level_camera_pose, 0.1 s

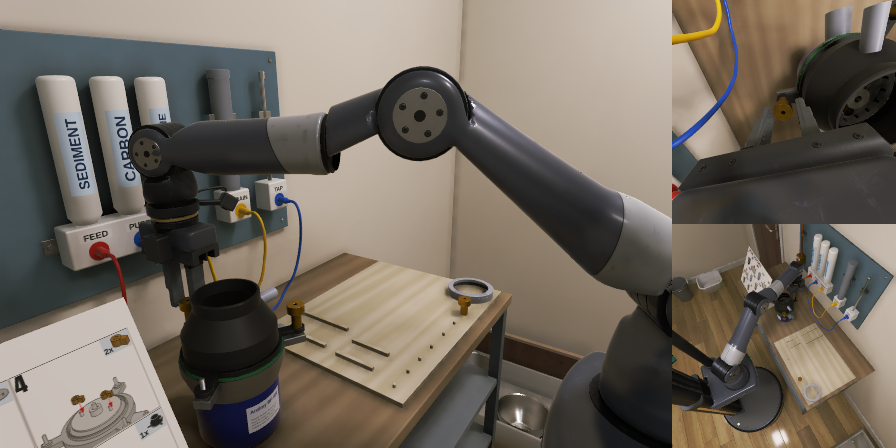R -232 282 558, 0 100 0, 86 0 -51, 34. Base. Camera 457, -1 29 96, 100 4 0
R442571389500600500586500449034 B500500500

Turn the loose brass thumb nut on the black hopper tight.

R442571390500600500600500497034
